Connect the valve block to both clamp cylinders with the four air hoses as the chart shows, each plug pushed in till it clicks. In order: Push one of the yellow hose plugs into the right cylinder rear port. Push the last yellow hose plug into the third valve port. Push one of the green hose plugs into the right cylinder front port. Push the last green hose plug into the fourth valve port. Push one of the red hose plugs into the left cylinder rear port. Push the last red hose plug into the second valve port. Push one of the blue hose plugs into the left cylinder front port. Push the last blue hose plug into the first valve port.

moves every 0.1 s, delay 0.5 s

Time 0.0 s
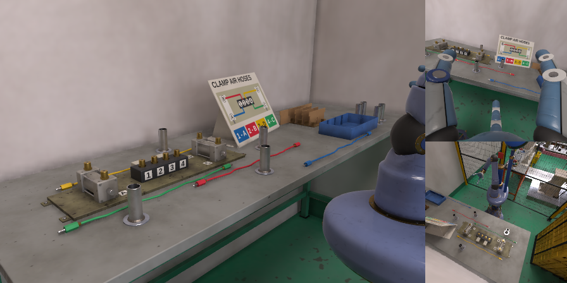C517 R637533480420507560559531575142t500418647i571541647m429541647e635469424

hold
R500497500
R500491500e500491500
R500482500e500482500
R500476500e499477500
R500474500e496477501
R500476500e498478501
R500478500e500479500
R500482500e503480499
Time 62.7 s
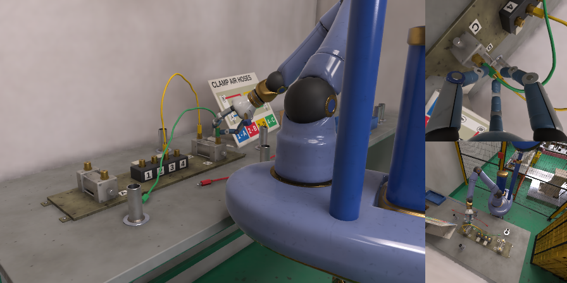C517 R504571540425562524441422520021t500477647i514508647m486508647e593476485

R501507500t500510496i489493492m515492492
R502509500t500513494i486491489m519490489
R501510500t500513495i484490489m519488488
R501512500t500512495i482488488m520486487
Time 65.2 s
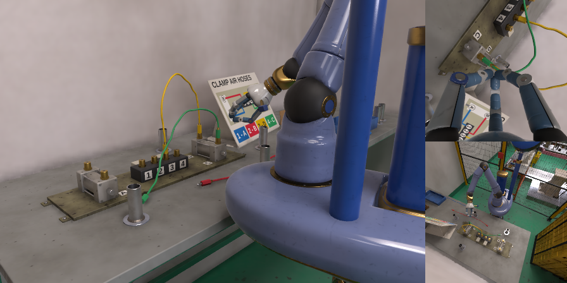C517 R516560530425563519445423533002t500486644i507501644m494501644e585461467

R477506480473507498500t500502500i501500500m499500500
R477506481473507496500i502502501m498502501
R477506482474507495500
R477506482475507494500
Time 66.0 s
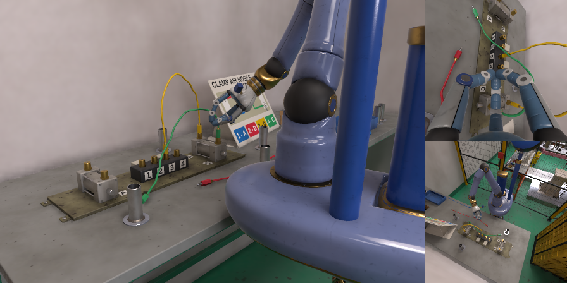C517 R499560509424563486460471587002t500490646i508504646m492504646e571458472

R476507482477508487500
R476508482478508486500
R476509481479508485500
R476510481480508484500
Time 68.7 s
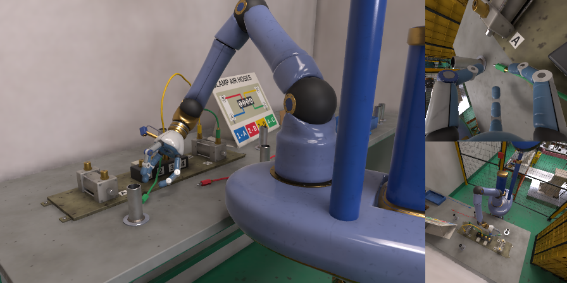C517 R456591471458564436535576554052t500466647i529517646m471517646e525482500

R514503492500501500500t500503499i497498499m503498499
R514503492500502500500t500499501i501500501m499500501
R514502492500502500500
R513500493500502500500i501501501m499501501
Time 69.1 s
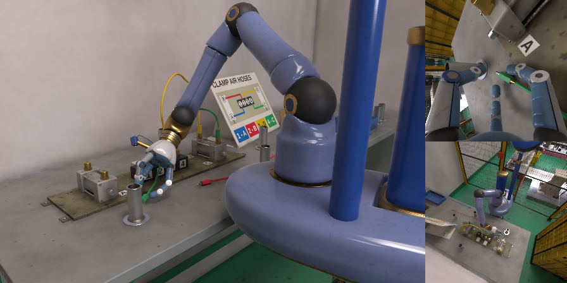C517 R451597463461564434533577555042t500472647i525515646m475515646e519488501

R508494497500500500500
R502489501t500498500i502502500m498501500
R498488506500498500500t500493500i505504500m494503500
R497489508500497500500i505503500
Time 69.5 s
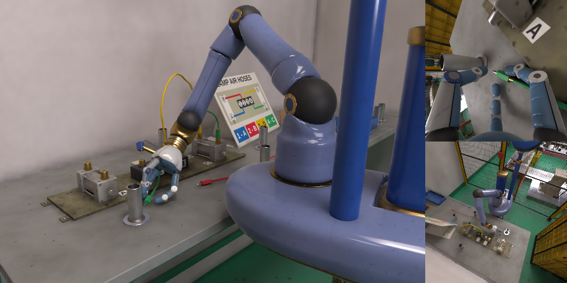C517 R456599460459564435534577555036t500474646i523513646m477513646e522488503

R498492507
R499497504
R500499502
hold
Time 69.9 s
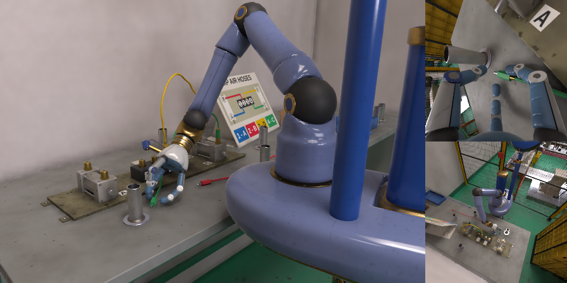C517 R460597458459564436534577554039t500472647i524514647m476514647e525486502

hold
R499503500500496500500t500504500i497498500m503499500
R498507500500492500500t500506500i495497500m505498500
R497510499500488500500t500506500
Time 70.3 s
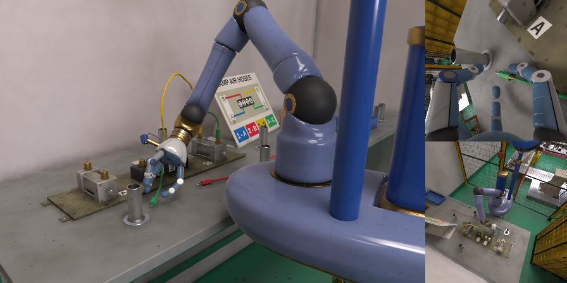C517 R459594461460564435533577555051t500466647i529517647m471517647e525483500

R498511499500485500500t500506500i495497500m504497500
R499512499500486500500t500502500i499499500m501499500
R499512499500490500500t500506498i494496498m506496498
R499511499500494500500t500501500i498499500m502499500
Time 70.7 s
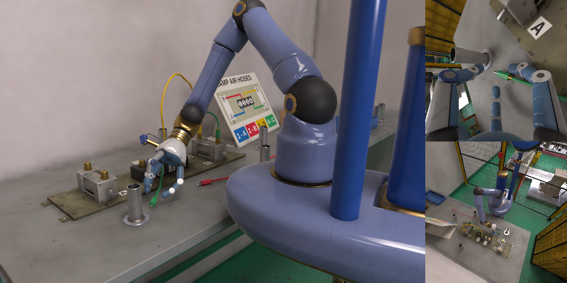C517 R459594461463564433531577556049t500468647i528516647m472516647e524484500

R499509499t500504499i495498499m504498499
R500510499t500499501i501503502m500503502
R500511498t500502500i499504502m501505502
R499509498t500504500i497505502m503506502
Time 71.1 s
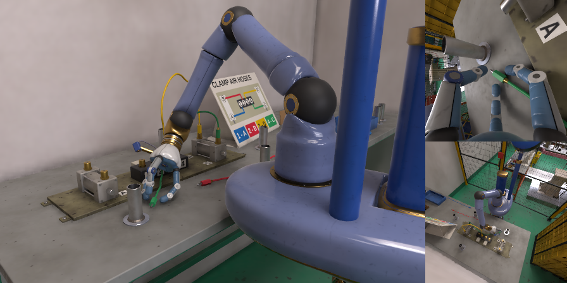C517 R459599461476564427519577561038t500474647i523513647m476514647e516489500

Rt500505500m503507503
Rt500505500i496507503
Rt500505500i497507503m503508503
Rt500499500i496507503m503508503
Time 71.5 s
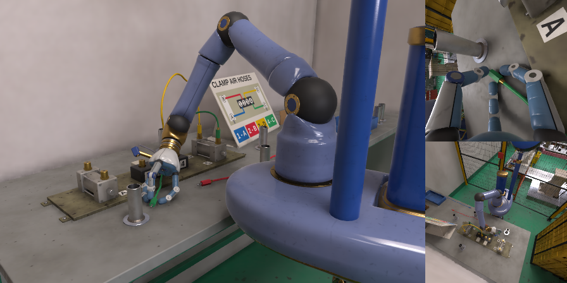C517 R459602461479564426517577562026t500476646i520504644m480504644e513493501

Ri496507502m499510503
R499499498t500502499i499508502m500510503
R499492498t500509497i493505498m507506499
R500486498t500510497i491502497m509503498
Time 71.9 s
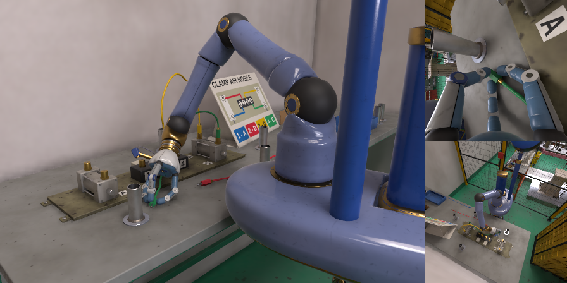C517 R459603461479564426517577562019t500481647i516500644m483500643e513493501

R500483500t500508497i491498496m509499497
R500500500i490497496m510497496
Rt500504498i489497495m511496495
R500505500t500504498i488496494m512496494
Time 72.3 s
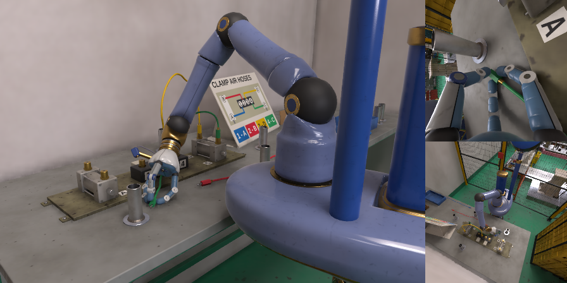C517 R458602460479564426517577562017t500481646i514503646m483503645e513493501

Rt500504498i487496494m513496494
Rt500504498i487496493m514495493
Rt500504498i487497493m514495493
Rt500504498i486496493m515494492
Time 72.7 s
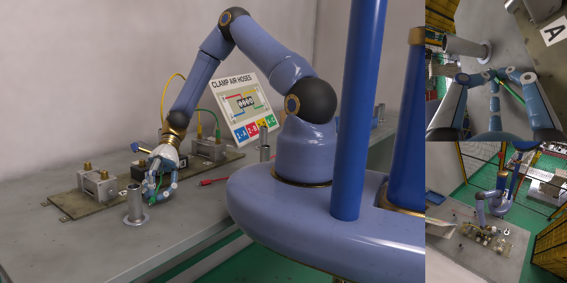C517 R459600460479564426517577562009t500491643i512504645m485505645e514490499

Rt500505498i485496492
Rm515494491
hold
hold
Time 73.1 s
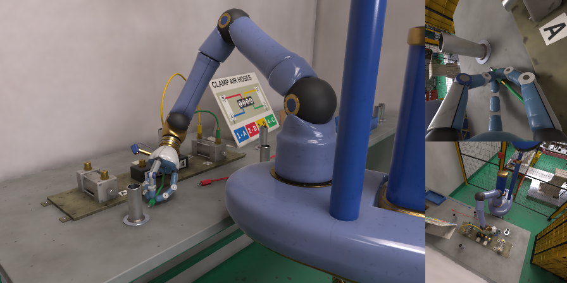C517 R458600460479564426517577562004t500493642i510502644m487505645e514491500

hold
hold
hold
hold
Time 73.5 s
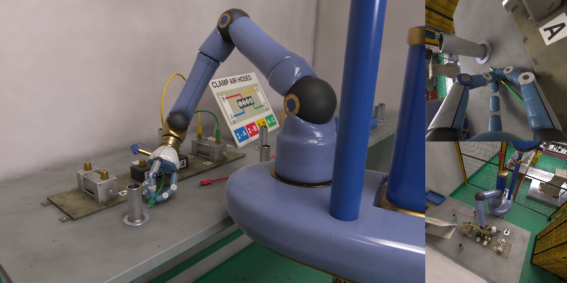C517 R458600460479564426517577562003t500495642i510501644m487504645e514491500

hold
hold
hold
hold
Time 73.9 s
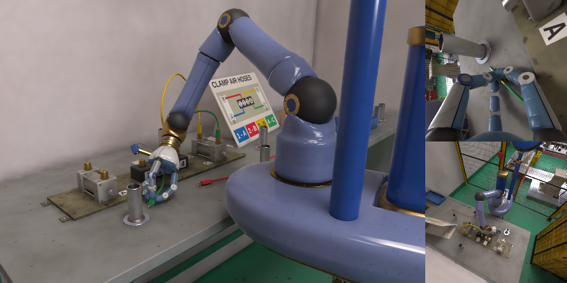C517 R458600460479564426517577562003t500495642i510501644m487504645e514491500

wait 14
R500499500m516495491
R500498500
R500497500
hold
R500498500
hold
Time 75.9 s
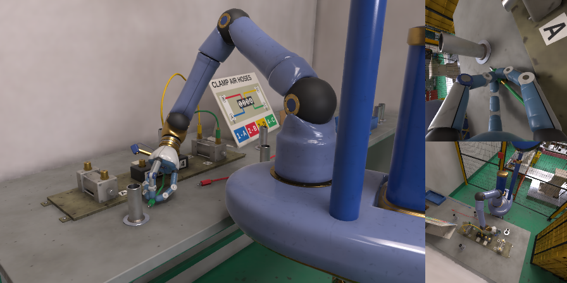C517 R458600460479564426517577562003t500495642i510501644m487503645e514491500

hold
hold
hold
hold
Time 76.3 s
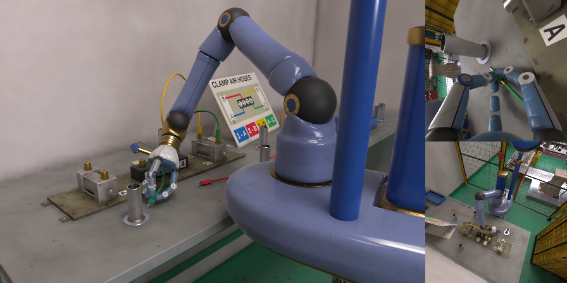C517 R458599460479564426517577562003t500495642i510501644m487504645e514490499

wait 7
R501500500500503500500
R502501499500507500500
R503501499500510500500
R503500499500513499500
R502500499500512500500
R502500498500510500500
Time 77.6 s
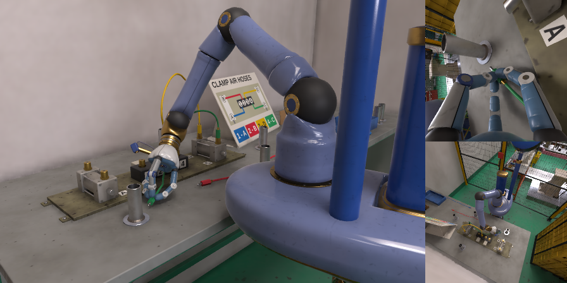C517 R458599460479564426517577562003t500495642i510501644m487504645e514490499

R502500499500508500500
R502500499500505500500i486495492
Rt500498500i492499495m510498495
Rt500493503i498503500m504502499
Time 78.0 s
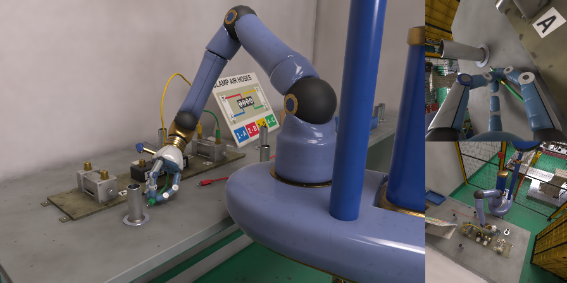C517 R459599460468564430527577558003t500495642i510501644m487504645e518489501

R500495502500494500500t500483504i509509502m493508502
R501489504500488500500t500479504i516513503m486511502
R501491504500490500500t500481502i519515502m481512501
R501495502500494500500i511509501m489507501
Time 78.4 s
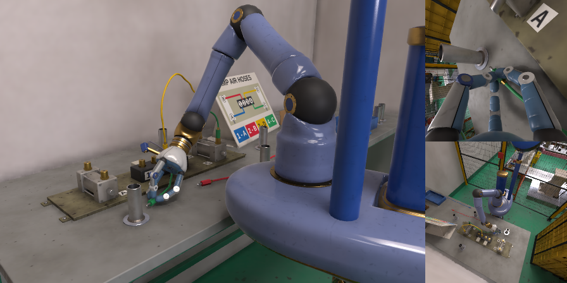C517 R459599459461564434532577555003t500495642i511501644m487503645e523488503

Ri504504500m495503500
hold
Rm501499500
hold
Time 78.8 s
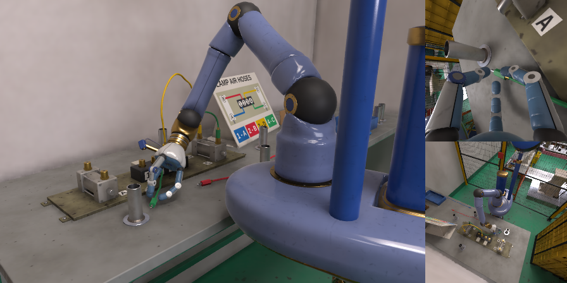C517 R460597460468564430527577559031t500476646i520510646m480512646e521486501

hold
R498501500500497500500t500505500i496497500m504497500
R496502499500494500500
R495504499501490500500t500505500i496497500m504498500
R496505499501488500500t500501500i499500500m501500500
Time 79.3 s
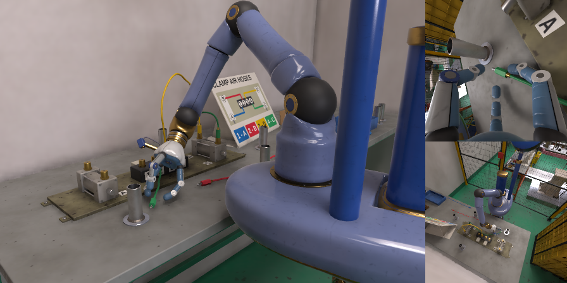C517 R460596461470564429525577559048t500469647i528516647m472516647e520486500

R496506499501487499500t500505499i494497498m506497498
R497507499501487499500t500501500i498499500m502499500
R498508499501489500500t500504498i495497498m505497498
R499508499500492500500t500509497i490494496m510494496
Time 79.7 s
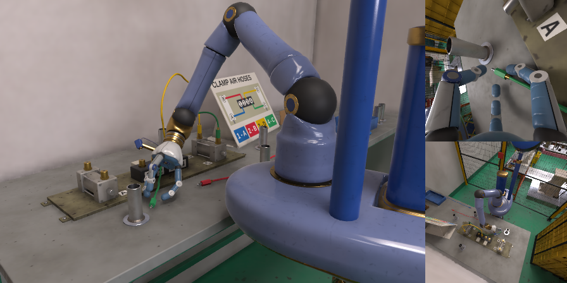C517 R459597460475564428521577561040t500473647i525514647m476514647e518487499

R499507498500496500500t500499501i501500501m499500501
R499508499m496503503
R500509499i507506504m493506504
R500510499t500502501i503506504m497506504
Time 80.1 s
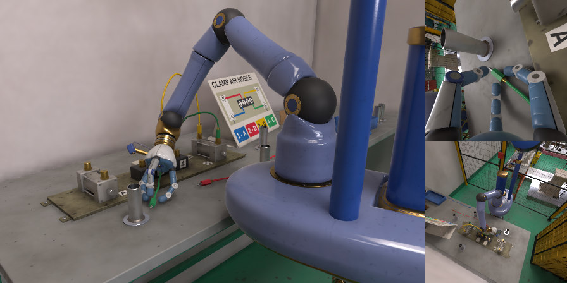C517 R458600460489566425510576565032t500476646i521512646m479512646e510491497

R500509498t500505500i500505504m500505504
R500508497t500506500i499506504
Rt500506500i503510504m497510504
Rt500504498i499508502m501508502
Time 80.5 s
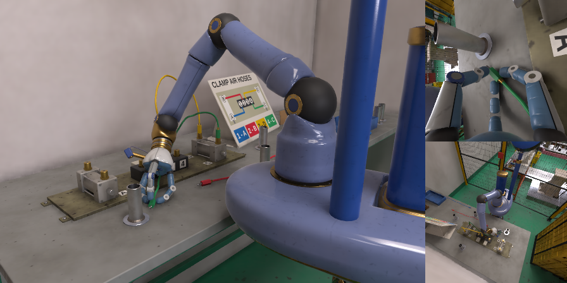C517 R458602460493566425506576565022t500476647i516505643m484505643e507494497

Rt500509496i492504499m508504499
Rt500514493i486501495m514501495
Rt500515493i484500494m515500494
R500505498i485500494
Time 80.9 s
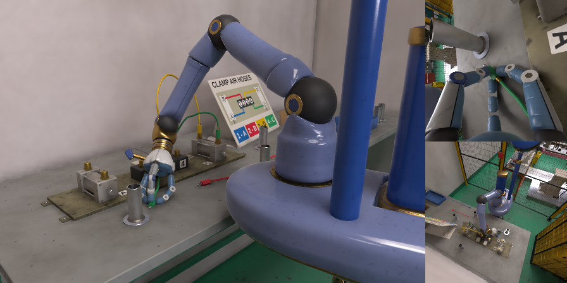C517 R458603461493566425506576565018t500480647i515500643m485500643e507495498

R500499498
R500492498
R500486498t500511494m514498493
R500484499500500500500t500502499i486498493m514496492
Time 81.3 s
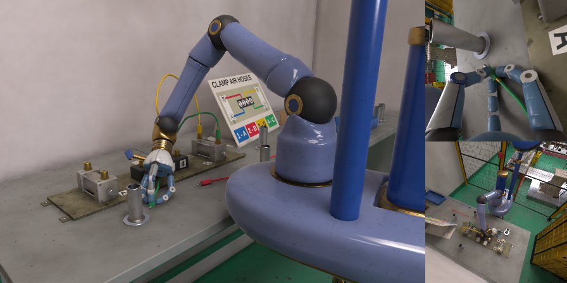C517 R458603460493565425506576565015t500482646i514499643m487499642e507495498

R500488500t500499500i486497492m515495491
Rt500499501
Ri485497492
Ri485498492
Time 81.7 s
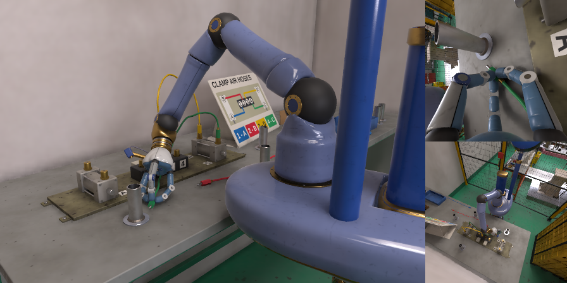C517 R458601460493566425506575565006t500492642i512501643m488502643e507493497

Rm516496491
hold
R500494500501500501500t500499501
R500483500502501503500i484499492
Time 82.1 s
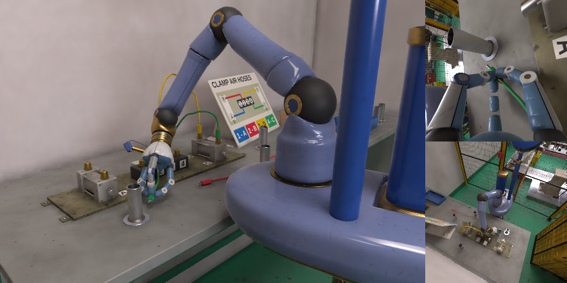C517 R458597460493566425506575565006t500491642i512501643m488501643e509490496

R501474500506504507500
R501470500511508513500m517497490
R502472499515509517500i484499491
R503475499518510517500
R503477500520510515500t500499501i483499491
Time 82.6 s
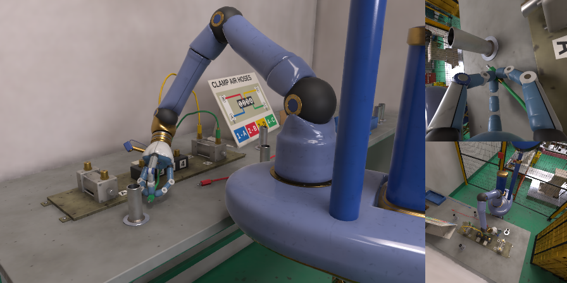C517 R458596460493566425506575566006t500491642i512501643m488501643e509489495

R503478500521510513500e539470474
R502480501523510511500e536475474
R503482503524511508500i483499491m518497490
R503484505524511504500
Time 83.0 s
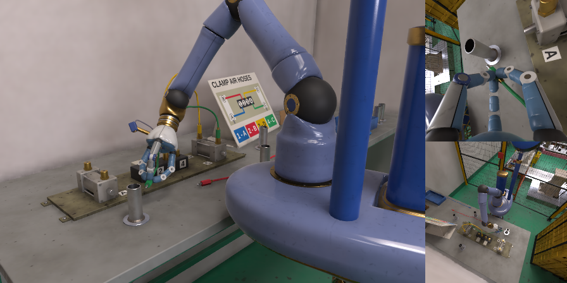C517 R458585460474573437500565576006t500490643i512501643m488502643e521474489

R503486508525510501500
R501489510525510498500m518497489e498486461
R500491512525511496500e487488457
R499492514524511493500i483500491e482494468
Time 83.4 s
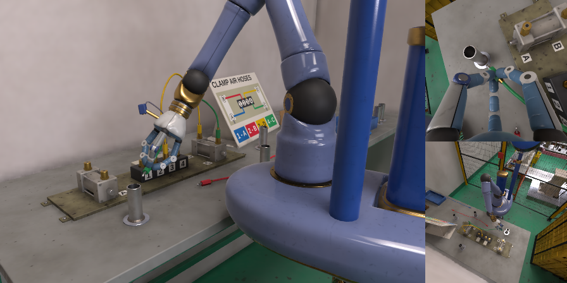C517 R458576460451581468502538592007t500490644i512501643m488502643e537460477

R499493515523510489500
R501495516521510486500
R501496517520510483500
R499496517518510481500m519497489
